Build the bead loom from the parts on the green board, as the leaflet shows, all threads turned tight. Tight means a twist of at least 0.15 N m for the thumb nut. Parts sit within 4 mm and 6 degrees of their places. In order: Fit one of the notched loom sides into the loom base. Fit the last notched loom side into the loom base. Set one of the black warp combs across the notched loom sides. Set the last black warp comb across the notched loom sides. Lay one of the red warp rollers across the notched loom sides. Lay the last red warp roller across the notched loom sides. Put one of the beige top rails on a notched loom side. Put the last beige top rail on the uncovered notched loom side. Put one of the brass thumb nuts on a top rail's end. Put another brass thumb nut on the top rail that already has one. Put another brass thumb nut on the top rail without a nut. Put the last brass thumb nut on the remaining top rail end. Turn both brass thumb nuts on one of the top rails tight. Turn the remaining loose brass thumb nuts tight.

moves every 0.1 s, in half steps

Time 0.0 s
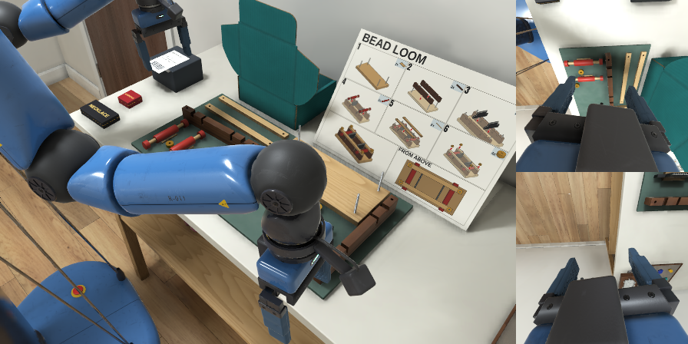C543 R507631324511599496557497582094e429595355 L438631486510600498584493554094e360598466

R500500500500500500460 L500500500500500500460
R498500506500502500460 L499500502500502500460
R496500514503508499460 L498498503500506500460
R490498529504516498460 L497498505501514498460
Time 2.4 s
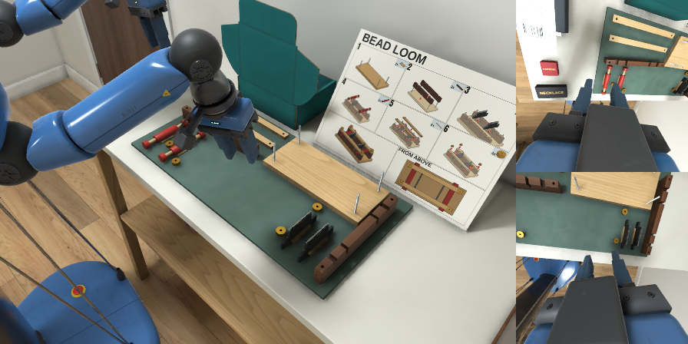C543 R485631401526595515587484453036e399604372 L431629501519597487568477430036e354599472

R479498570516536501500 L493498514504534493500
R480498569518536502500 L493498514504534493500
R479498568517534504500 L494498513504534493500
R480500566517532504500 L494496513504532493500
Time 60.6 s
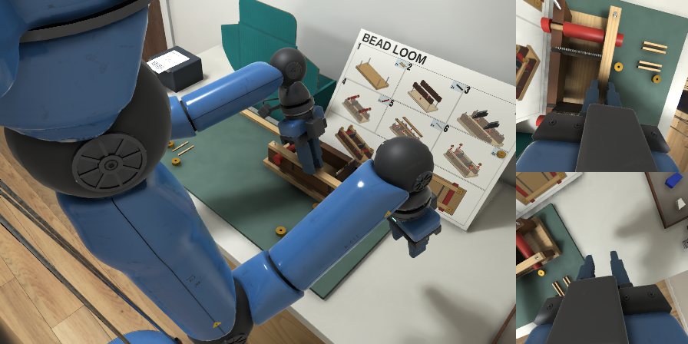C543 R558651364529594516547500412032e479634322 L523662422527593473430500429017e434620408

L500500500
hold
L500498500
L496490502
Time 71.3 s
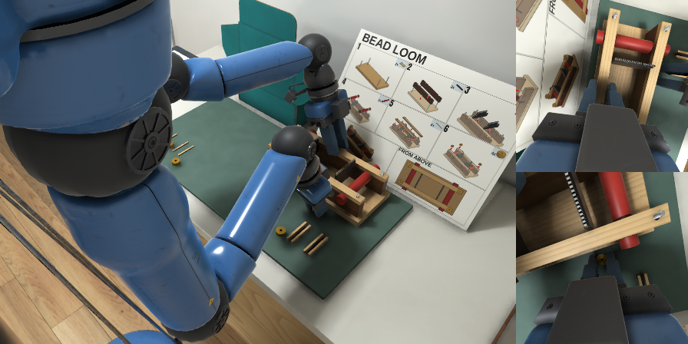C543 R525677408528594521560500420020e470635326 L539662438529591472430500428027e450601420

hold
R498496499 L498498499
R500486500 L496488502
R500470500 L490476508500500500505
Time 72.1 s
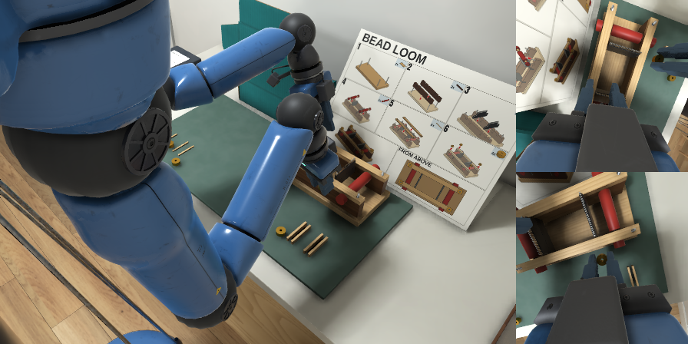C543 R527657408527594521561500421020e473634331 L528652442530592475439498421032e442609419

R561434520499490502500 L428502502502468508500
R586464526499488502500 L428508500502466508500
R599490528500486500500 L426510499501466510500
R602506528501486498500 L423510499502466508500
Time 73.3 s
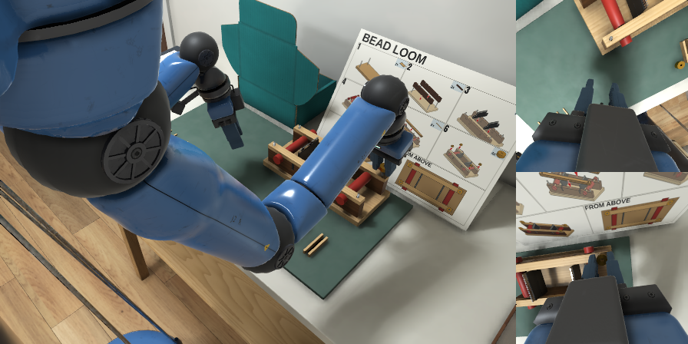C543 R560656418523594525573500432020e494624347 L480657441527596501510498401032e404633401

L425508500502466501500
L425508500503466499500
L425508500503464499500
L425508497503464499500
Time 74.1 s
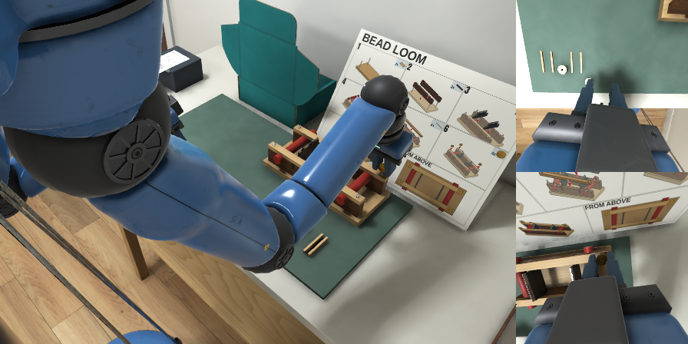C543 R560656418523594525573500432020e494624347 L445660441525595520562500422032e377635381

L446512502502474497500
L463518504502482497500
L482524505501490498500
L497526505
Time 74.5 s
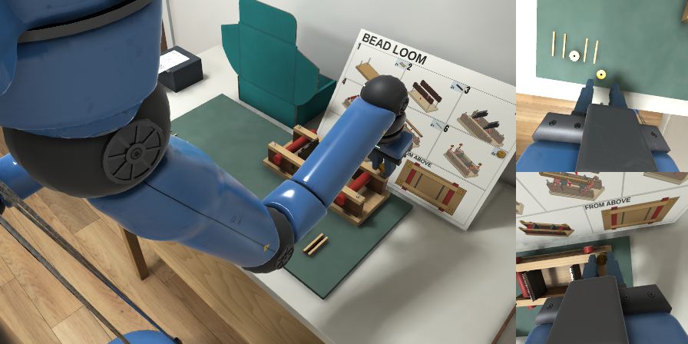C543 R560656418523594525573500432020e494624347 L439665442524594524571500430032e371633374

L502516504500498500500
hold
L500500500
hold
hold
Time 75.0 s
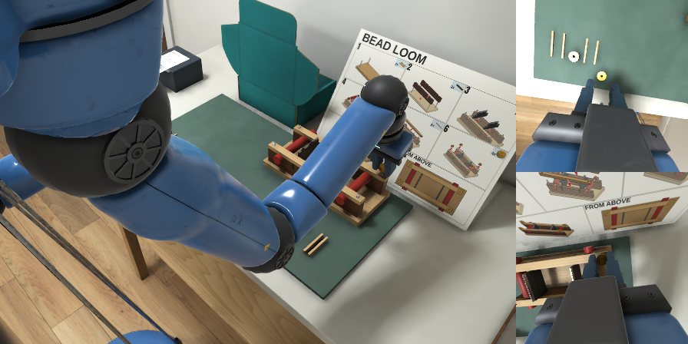C543 R560656418523594525573500432020e494624347 L439666442524594524572500430032e371633374

R500502500 L503508502
R500506500 L506520506502500501500
R500510500 L508536510
R500510500 L511546512
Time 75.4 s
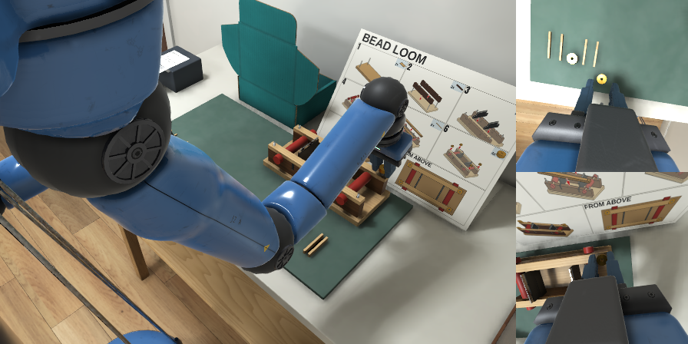C543 R560658418523594525573500432020e494624347 L440671444523594525572500430032e371633374

R500508500 L509538511
R500506500 L507524507
L502512504
hold
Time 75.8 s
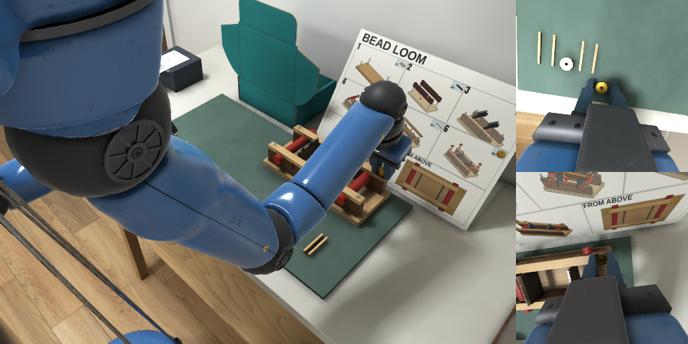C543 R560659418523594525573500432020e493624346 L442677445524594525572500430032e372634375

hold
L501500498500500500468
hold
hold
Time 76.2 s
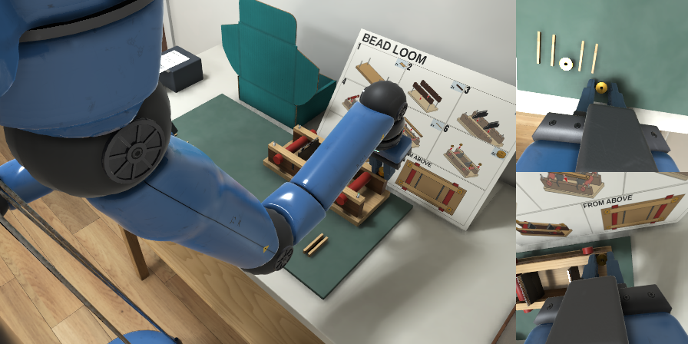C543 R560659418523594525573500432020e493624346 L442677445524594525572500430028e372634375

hold
L498498499
hold
hold
L500500500
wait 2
R498500499500500500510
hold
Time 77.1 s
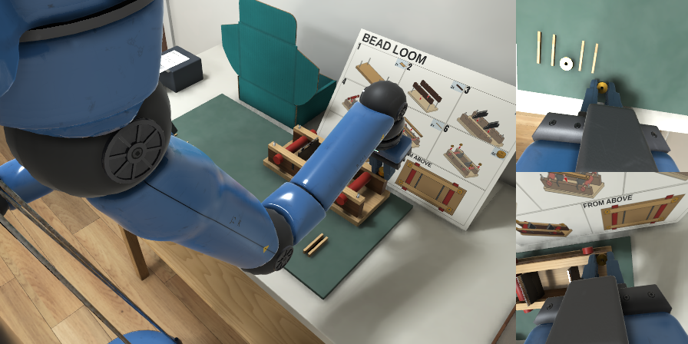C543 R560659418523594525573500432020e493624346 L442677445524594525572500430018e372634375

hold
hold
R500496500 L500498500
R498488496 L500488500
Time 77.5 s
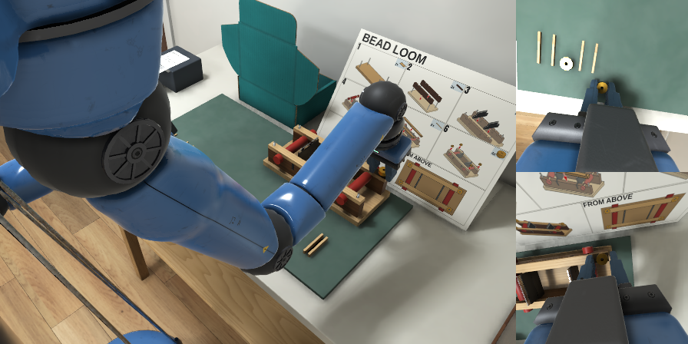C543 R559659418523594525573500432030e493624346 L442677445524594525572500430018e372634375

R493476493 L504476501
R478462485500504500500 L522466503500504500500
R462454477498510499503 L543460507500506500500
R442470471498518496500 L569466512500508500500
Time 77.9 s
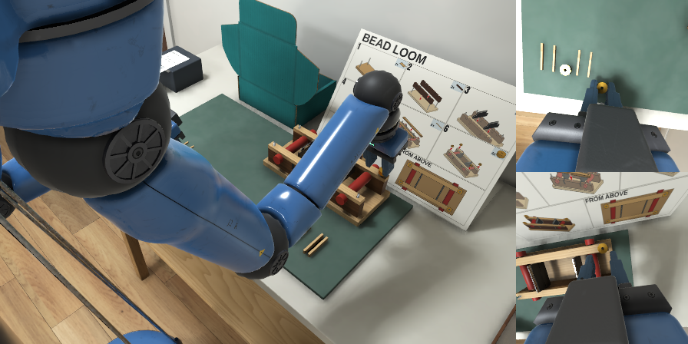C543 R555651414525594524571500430030e491626345 L446670446524594524570501429018e375635379

R426494467499526494500 L588474516500510500500
R417510466500530493500 L597476517500512500500
R414516466500532493500 L597474517500512500500
R414520466503532492500 L595474516498512499500
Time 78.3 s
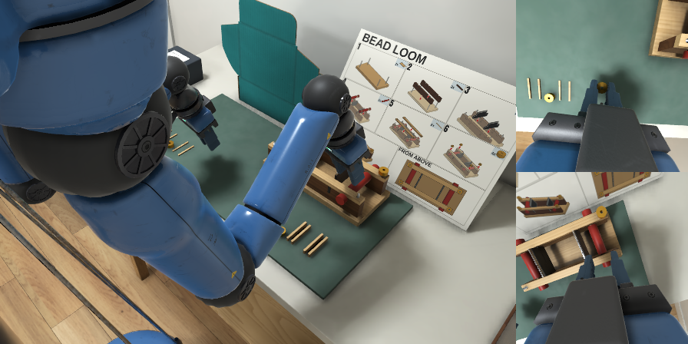C543 R537652407534592518554496416033e478632336 L467665450525594522564501423018e391636392

R414520466503530492500 L597476517498510499500
R416518467503530492500 L597476517500510500500
R416518467504530491500 L597474517500512500500
R416520467505530489500 L595476516501512498500
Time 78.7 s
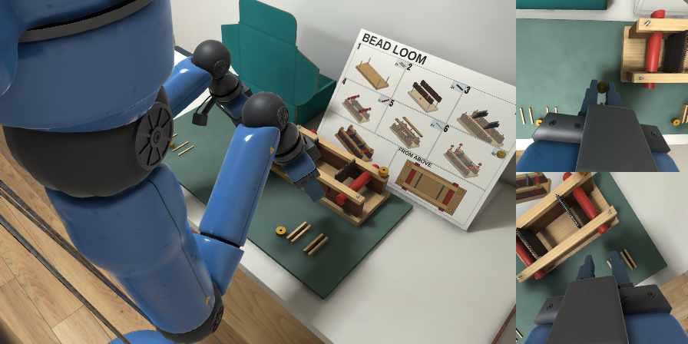C543 R518656400544589511533496406033e467635324 L488659454527594519557501418018e409632403

R416520467505530489500 L595476516501512498500
R417518469505530489500 L595476516501512498500
R424518470506526492500 L591476515498510499500
R445524478504520493500 L575484514498508499500
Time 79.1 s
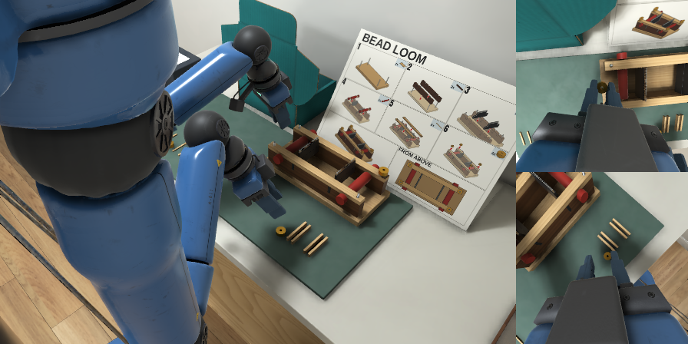C543 R500660393553584505511498401033e463636315 L509655457529594517550500413018e426624411

R470528484503516495500 L555494511501506498500
R491528492502508497500 L531508504501504498500
R504522498 L512516501
R506514499 L502512501
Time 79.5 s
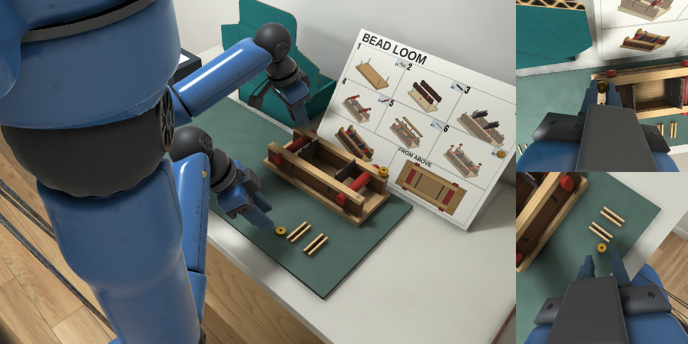C543 R497666391556583502504500400033e463636312 L518656458530594516547500412018e431620413

hold
hold
hold
hold
R506508499 L499502502
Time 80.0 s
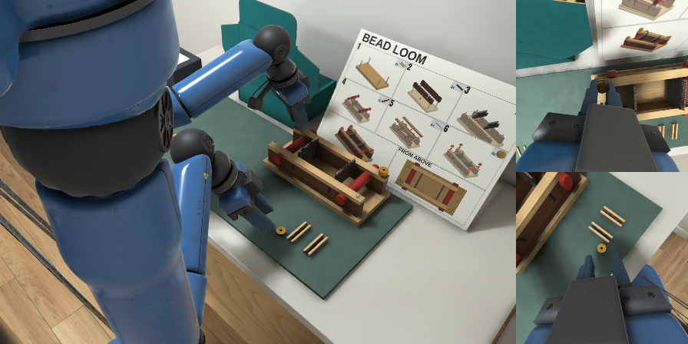C543 R498667391556583502504500400033e463636312 L517656459530594516547500412018e431620413

R512518501 L496506502
R521530502500502500500 L497510501
R528538502 L500510500
R523534501 L500508500
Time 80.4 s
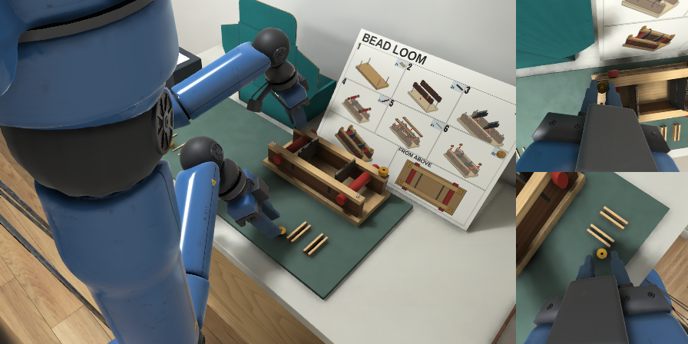C543 R502673391556583502504500400033e463636311 L517658459530594516547500412018e431620413

R514524500 L500508500
R507512500
hold
hold
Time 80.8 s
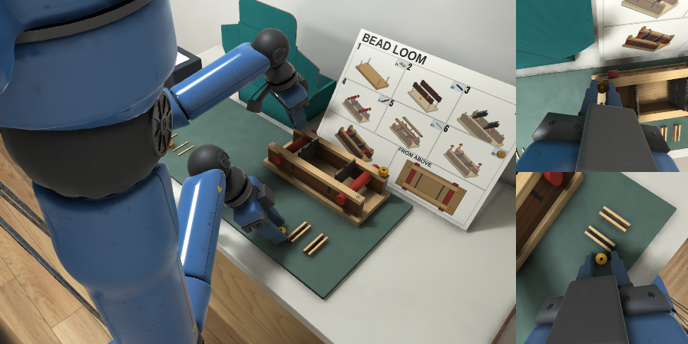C543 R504676391556583502504500400033e463636311 L517658459531594517547500412018e430620413

R502500501500500500467
hold
hold
hold
hold
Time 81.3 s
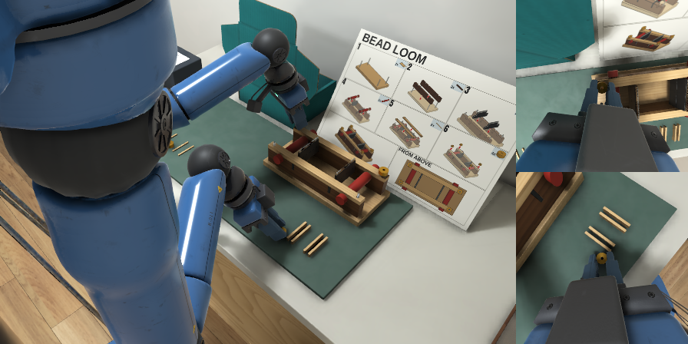C543 R504676391556583502504500400018e463636311 L517658459531594517547500412018e430620413

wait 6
L500500500
L502492501
hold
hold
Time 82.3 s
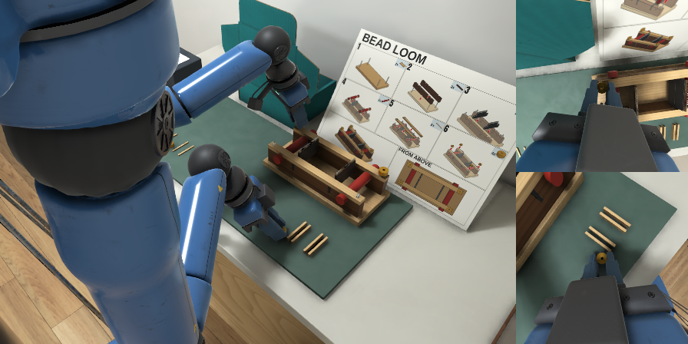C543 R504676391556583502504500400018e463636311 L517657459530594516547500412018e431620413

R500500500 L500504500
L500510500
L500510500
L498506499
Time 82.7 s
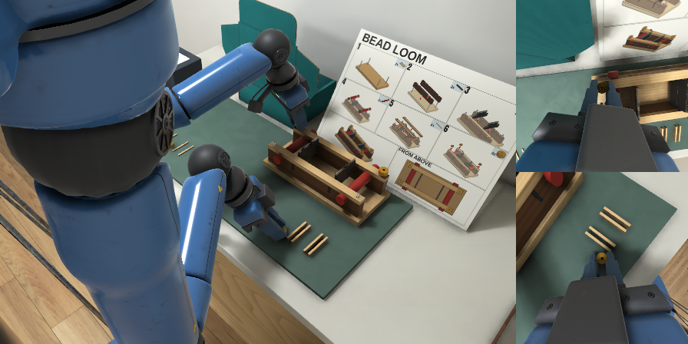C543 R504676391556583502504500400018e463636311 L517659459530594516547500412018e431620413

hold
L500502500
hold
hold
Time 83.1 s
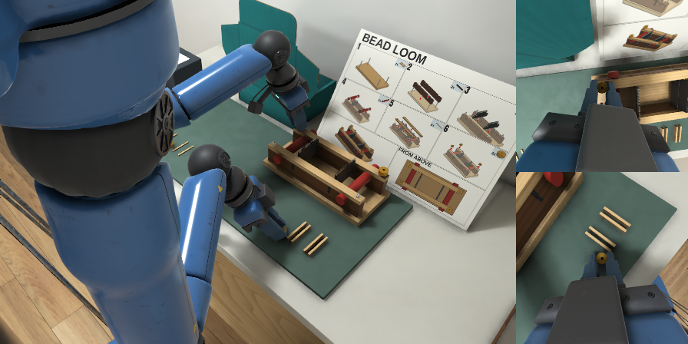C543 R504676391556583502504500400018e463636311 L517659459530594516547500412018e431620413

L500498500500500500511
hold
hold
hold
L498498499
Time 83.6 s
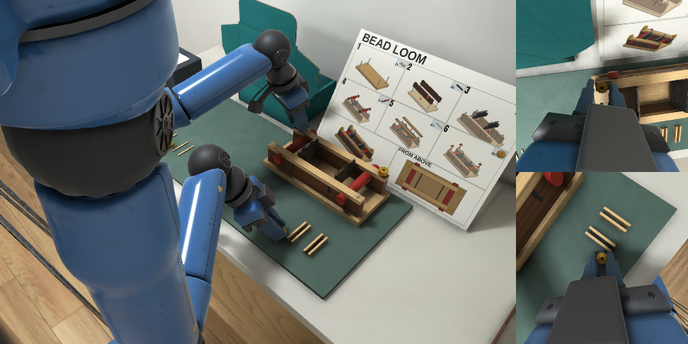C543 R504676391556583502504500400018e463636311 L517659459530594516547500412029e431620413

R500490500 L495490497
R502480501500498500500 L489480495502502501500
R508468503499494502500 L468474498502506501500
R518462505501490503500 L443476498500508500497
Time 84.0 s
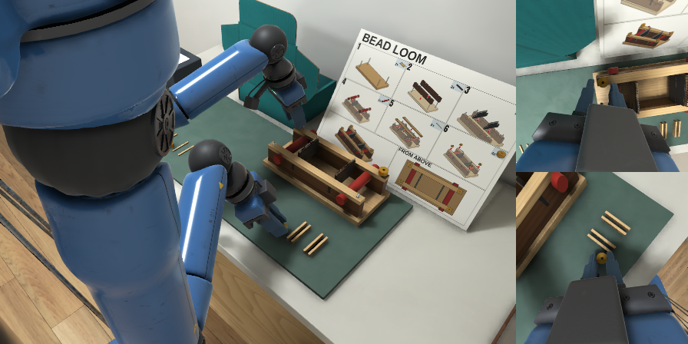C543 R505672391555583503506500400018e463636311 L514655459530594516545501411029e429621412

R532464507501484503500 L418490500500514500500
R542472509499476502500 L398502504502518501500
R549476514499472502500 L392510507500520500500
R550478515501470503500 L392512507500520500500
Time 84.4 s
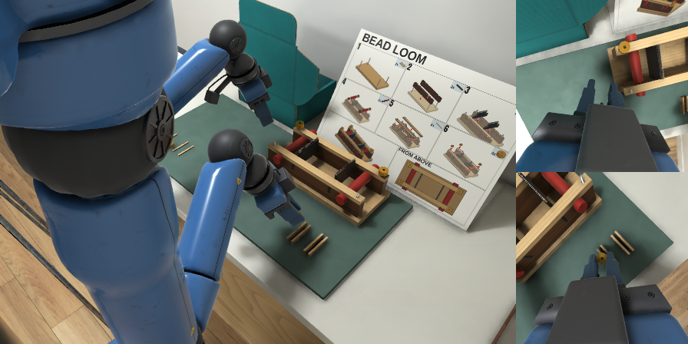C543 R514666394552584512522500402018e463636312 L493655459532594513534501406026e414629409

R552476513501470503500 L392512507502520501500
R552476513499470502500 L392512507502520501500
R553474514500470500500 L390512506502520501500
R553474514501470498500 L390510506502520501500
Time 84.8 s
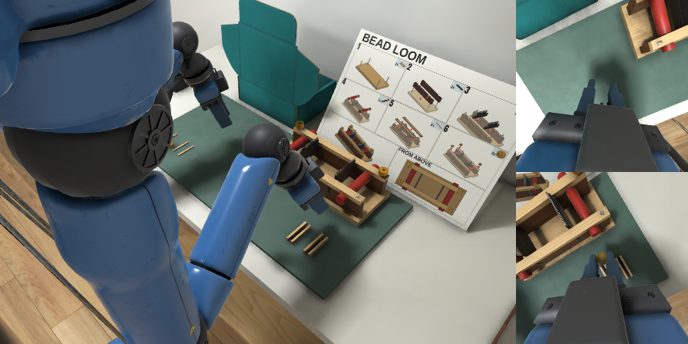C543 R524661396547586522541500409018e464636315 L473657460534594509521502402026e399634403

R552476513501470498500 L392510507502522501500
R552476513502470497500 L392512507502522501500
R552476513502472497500 L395512506500520500500
R550476512502472497500 L397510506501518498500
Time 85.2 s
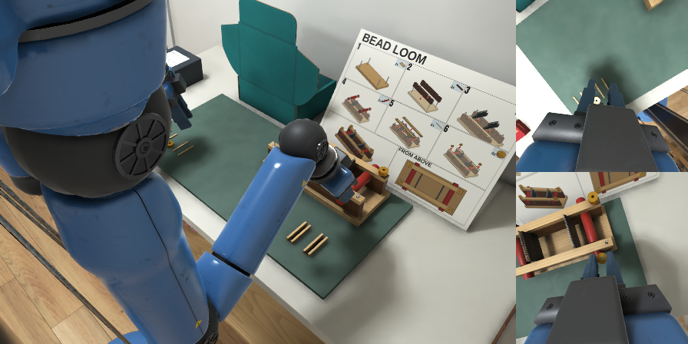C543 R537655400541584534563501422018e468636320 L446659462535593504503503400026e389636395

R541484511502478497500 L412514506502516501500
R529494507502484497500 L433522503499512502500
R517504504502490497500 L463526502496508502500
R507516500 L490528501495504504500
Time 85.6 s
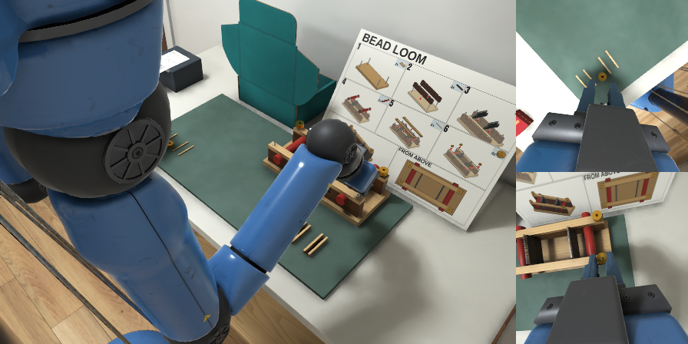C543 R544654401538583541573500432018e471635323 L431663462536593500493502400026e387636391

R502514501 L503518499
R500506500 L503508499499500502500
hold
R500500500500498500500
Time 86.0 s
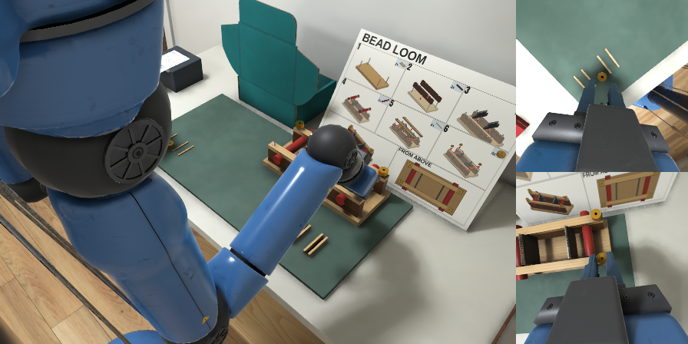C543 R544656401538583541573500432018e471635322 L432666462534594498493500400026e387636392

R500498500
R500498500500500500500
hold
hold
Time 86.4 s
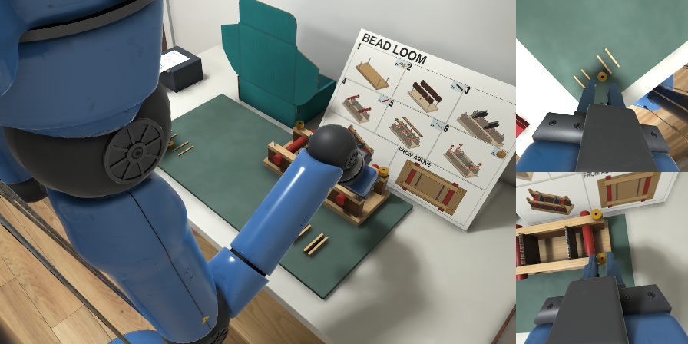C543 R544656401538583541573500432018e471635322 L431666462534594498493501400026e387636392

R498504499 L503508499
R498506499 L506520499499498502500
R498508499 L511536498
R500510500 L516544498
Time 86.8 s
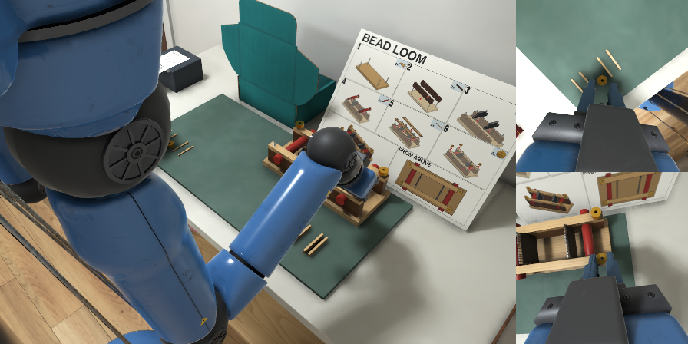C543 R544657401538583541573500432018e470635322 L433672462534594498494500400026e387636391

R500510500 L514538497
R500506500 L510526499
L504512501
L500502500
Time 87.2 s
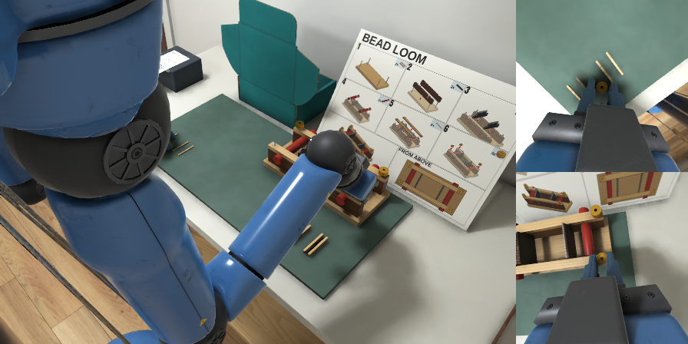C543 R544658401538583542574500432018e470635321 L435676462534594498494500400026e386636390

hold
L500502500499500502474
hold
hold
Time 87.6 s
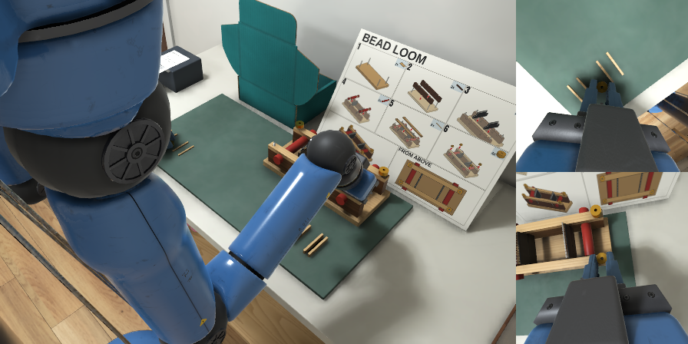C543 R544658401538583541574500432018e470635321 L435676462533594498494500400020e386636391

L501502498498500499500
hold
R500500500
hold
hold
R500500500500500500512
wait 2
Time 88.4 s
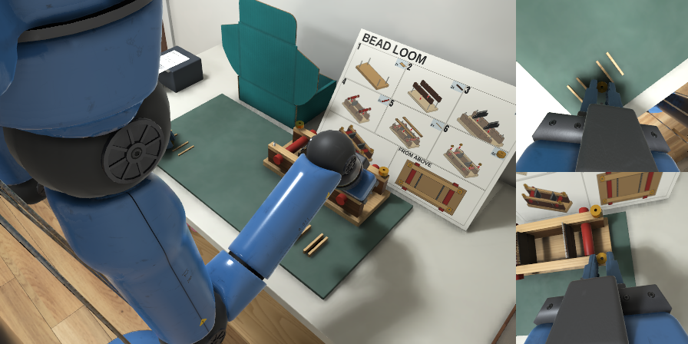C543 R544658401538583541574500432018e470635321 L435676462534594498494500400019e386636391

hold
hold
hold
R498496499 L501496498
R494488494 L502484497
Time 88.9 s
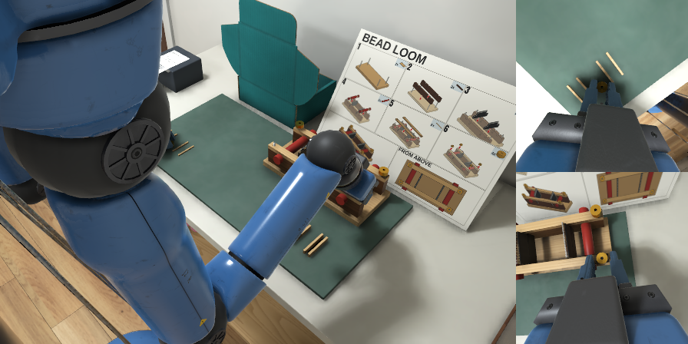C543 R544658401538583541573500432030e470635321 L435676462533594497494499400019e386636391

R488478485499500502500 L515470496500496500500
R484468477494500506500 L536460490500492500500
R482470473489502509500 L560458483500488500500
R485480473486502514500 L582466475499482502500
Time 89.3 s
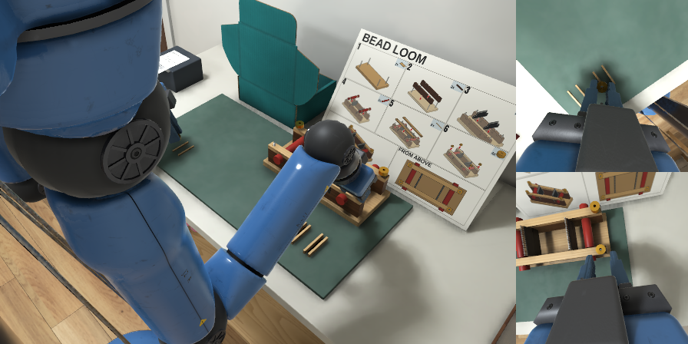C543 R540652397535586538573500432030e470635321 L443669460533594500499500400019e388636392

R488490475482502517500 L593472473499480502500
R491494477481502518500 L598472472500480500500
R493496481484502516500 L598474472500480500500
R495496487491502510500 L597474474500478500500
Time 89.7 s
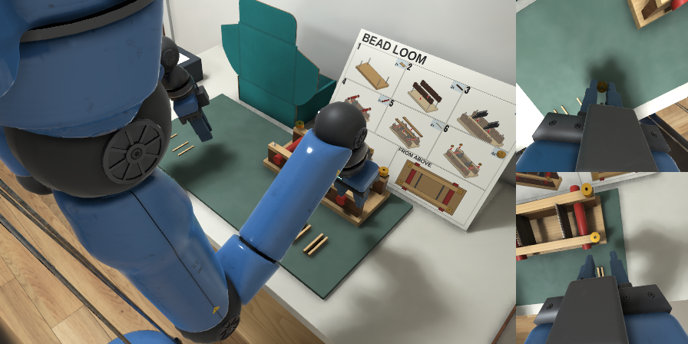C543 R538651392524593526572500431030e475634326 L464663454531595505515500401019e394635397

R497498493495500504500 L596472473501478498500
R498500496497500501500 L594470472501478498500
L596472473499480497500
L596472473499480497500
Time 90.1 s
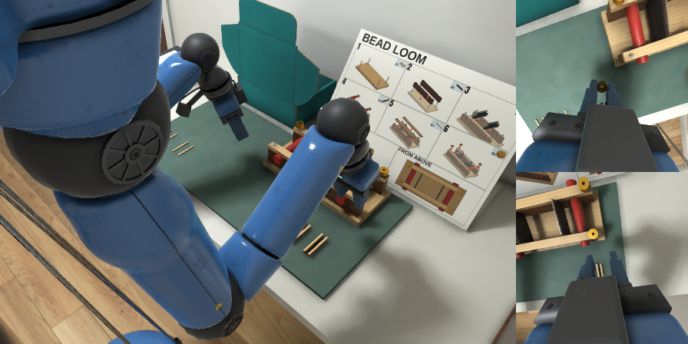C543 R538650391523595523572500430030e476634327 L485657448531595510531500405019e406633402

L584478475500482500500
L568486481500484500500
L545498487499490497500
L522510493499496497500
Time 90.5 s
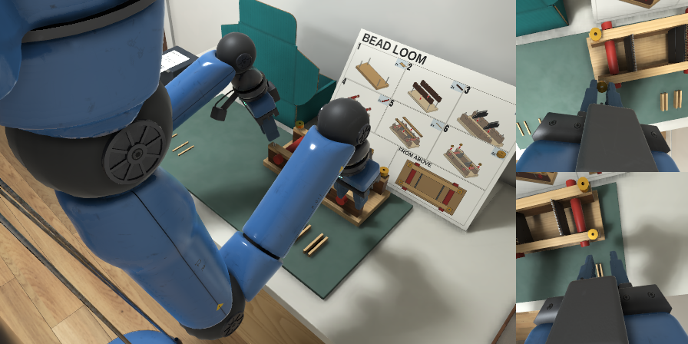C543 R538651391523595523572500430030e476634327 L500654444529595514542500409019e416629403

L507514497
hold
L498502499
hold
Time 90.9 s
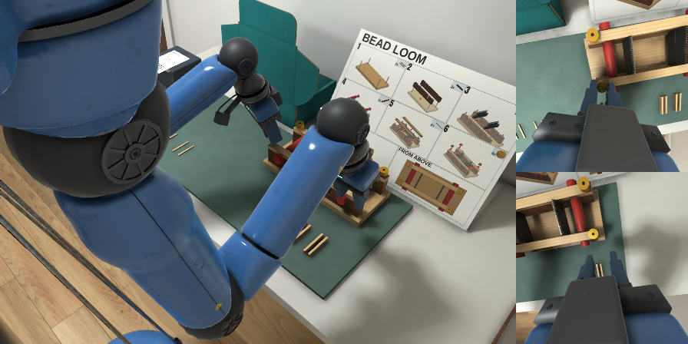C543 R538650391523595523572500430030e476634327 L501656443530594514542500409019e416629403

L500500500
hold
hold
L500502500
L501506498
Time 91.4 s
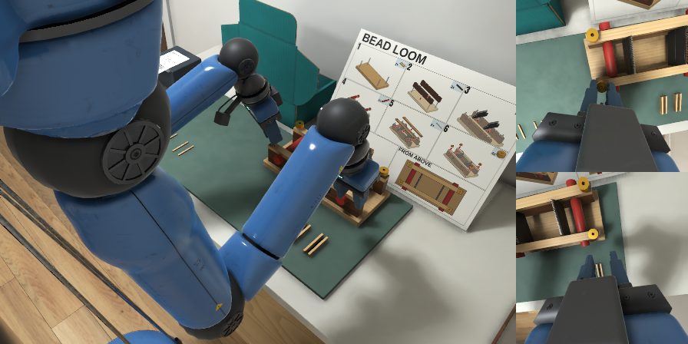C543 R538650391523595523572500430030e476634327 L501656443530594514542500409019e416629403

L501508498
L500508500
L500508500
L500508500
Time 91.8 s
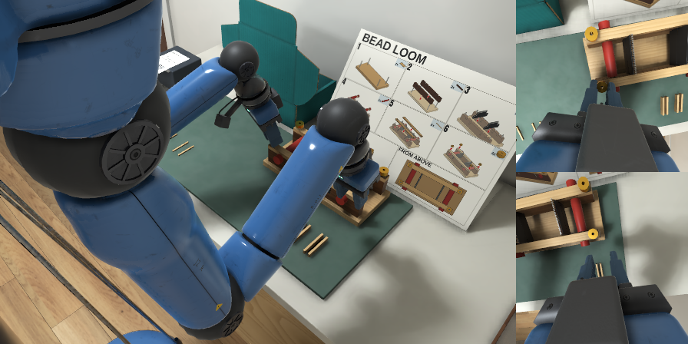C543 R538650391523595523572500430030e476634327 L502657443530594514542500409019e416629403

hold
L500500500
hold
hold
L502498501500498500510
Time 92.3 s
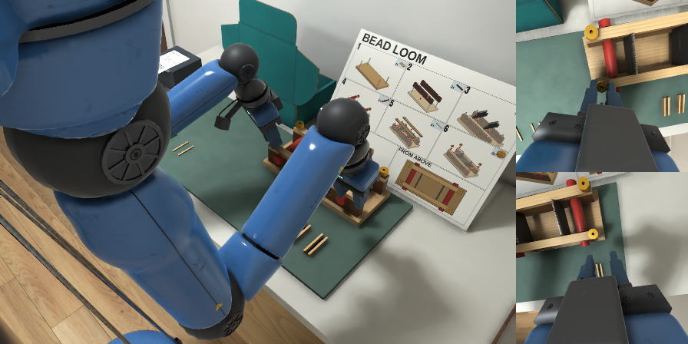C543 R538650391523595523572500430030e476634327 L501659443530594514543500410019e416630403

hold
hold
L500500500
hold
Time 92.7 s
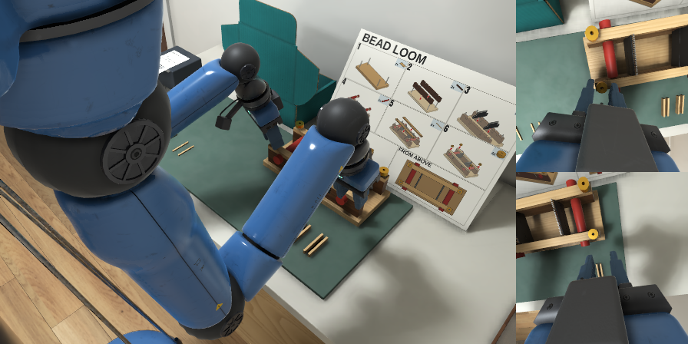C543 R538651391523595523572500430030e476634327 L502658443530594514543500410029e416629403

hold
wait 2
R500498500 L500498500
R500490500e502490501 L500490500e500492500
R500474500e502474501 L500474500e498474499
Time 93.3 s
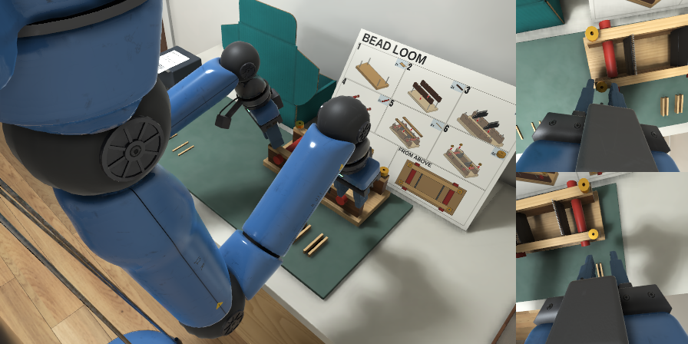C543 R538649391523595523572500430030e476633327 L502657443530594514543500410029e416629403

R500458500e503460502 L500458500e500462500
R500450500e504458505 L498448499e502458501
R498452499e503458502 L498452499e502460501
R500456500e502460501 L500458500e500460500
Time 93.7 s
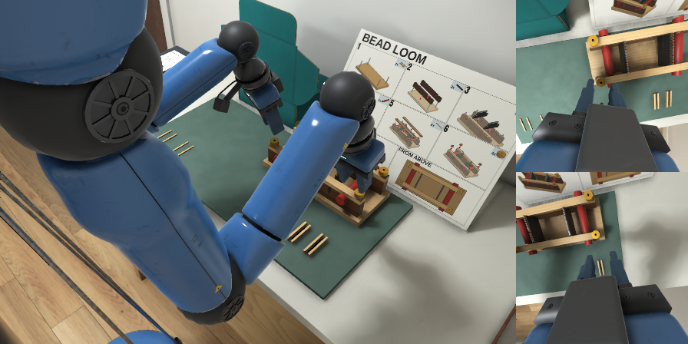C543 R538638391523595523572500430030e477625328 L502646443530594514543500410029e416620403

R500464500e500460500 L500464500e498460499
R500476500e496464495 L500476500e495464497
hold
hold
